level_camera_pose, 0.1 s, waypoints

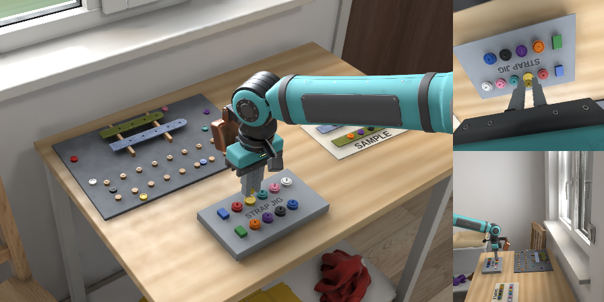R 90 856 909, 0 100 0, -80 0 -59, 15. Base. Camera 923, 3 64 77, 100 -4 0
R522714477500600500420500441015 B500500500

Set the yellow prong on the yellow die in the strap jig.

R522717477500600500420500440000
